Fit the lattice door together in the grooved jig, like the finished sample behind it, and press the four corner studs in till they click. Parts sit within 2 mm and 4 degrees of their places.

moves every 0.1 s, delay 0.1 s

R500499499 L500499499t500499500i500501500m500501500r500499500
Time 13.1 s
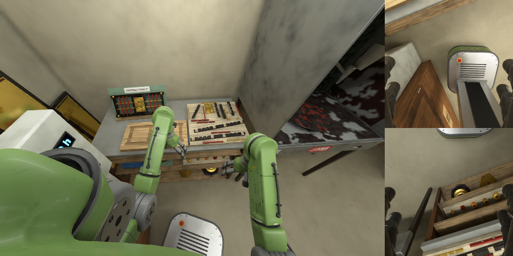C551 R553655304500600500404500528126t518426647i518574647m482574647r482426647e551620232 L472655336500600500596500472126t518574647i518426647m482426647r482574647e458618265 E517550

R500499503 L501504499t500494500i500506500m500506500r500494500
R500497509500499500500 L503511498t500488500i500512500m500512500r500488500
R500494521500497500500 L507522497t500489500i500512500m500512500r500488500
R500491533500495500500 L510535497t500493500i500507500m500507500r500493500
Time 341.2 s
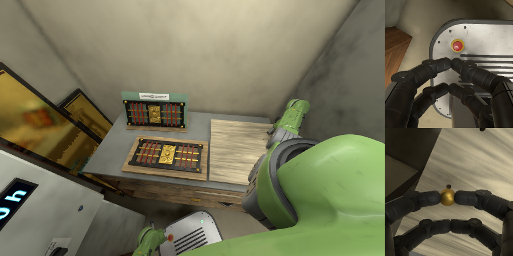C551 R633676376500600501408500460013t519485630i518513630m482508628r482495628e585606316 L451755245500600500592500539000t518509646i518496646m482494646r482507646e447644186 E478550

R483481496500501500500
R469487493500502500500
R457491491499503500500
R449495489499503501500
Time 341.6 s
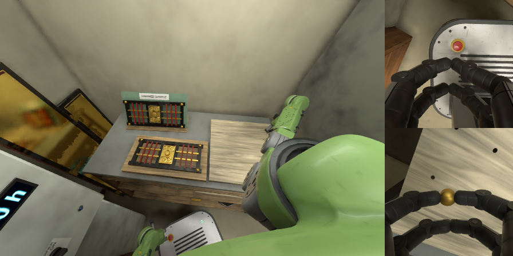C551 R624669374501600501408501462013t519485630i518513630m482508628r482495628e579608313 L451755245500600500592500539000t518509646i518496646m482494646r482507646e447644186 E478550

R445497489499504501500
R444499489499504501500
R444500489499504501500e469510480 Le500500500
R445500489499504501500
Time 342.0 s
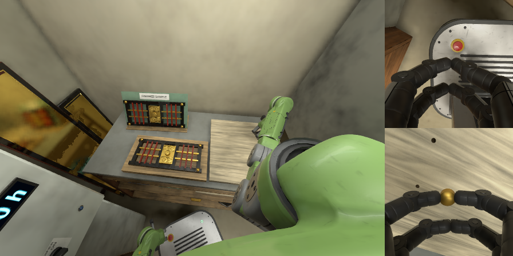C551 R603668370501600501406501467013t519485630i518513630m482508628r482495628e566615304 L452755245500600500592500539000t518509646i518496646m482494646r482507646e447644186 E478550

R444500489499504501500
R444500489499504501500
R444500489499503501500
R444500489500503501500
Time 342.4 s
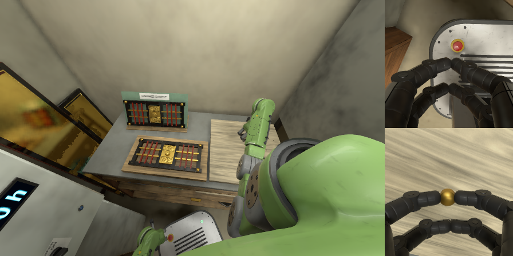C551 R580668366501600501404501472013t519485630i518513630m482508628r482495628e555619296 L452755245500600500592500539000t518509646i518496646m482494646r482507646e447644186 E478550

R444500489500504501500
R444501488499504501500
R444500489499504501500
R444501489499504501500
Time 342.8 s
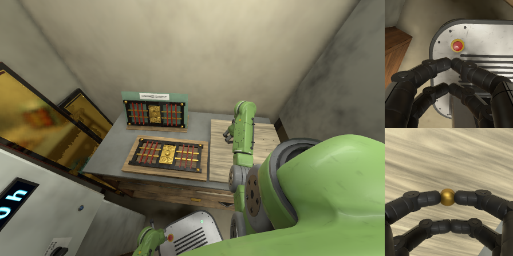C551 R555668361501600501402501478013t519485630i518513630m482508628r482495628e544623286 L452755246500600500592500539000t518509646i518496646m482494646r482507646e447644186 E478550

R444500489500504501500
R445500489500503501500
R445501489499503501500e488502494
R445501489499504501500e489501496
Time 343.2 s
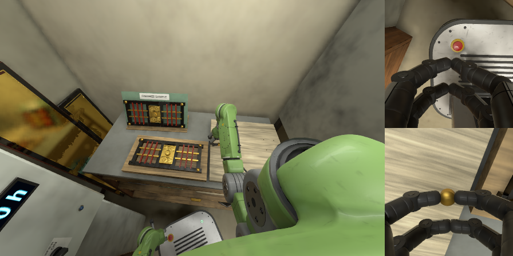C551 R532668357501600501401501483013t519485630i518513630m482508628r482495628e539625282 L452756246500600500592500539000t518509646i518496646m482494646r482507646e447644186 E478550

R445501488500504501500e488502497
R445500488500504501500
R445499489500504501500
R445499490500503501500
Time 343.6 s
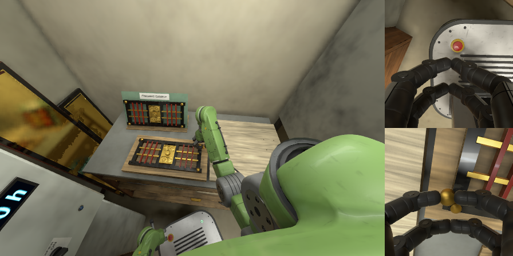C551 R509668352501600500401501489013t519485630i518513630m482508628r482495628e534626282 L452755246500600500592500539000t518509646i518496646m482494646r482507646e447644186 E478550

R445500489500503501500
R445500489500504501500
R445500489500504501500
R445499489500504501500
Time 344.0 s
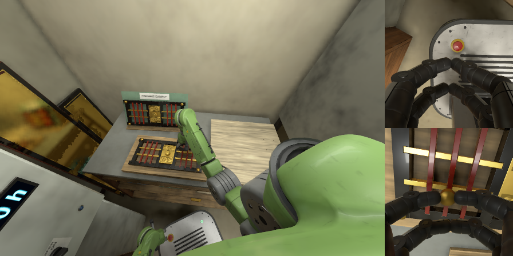C551 R490668348501600501400501493013t519485630i518513630m482508628r482495628e529627284 L452755246500600500592500539000t518509646i518496646m482494646r482507646e447644186 E478550

R445499489500504501500
R445499490500503501500
R445500490500503501500
R445499489500504501500
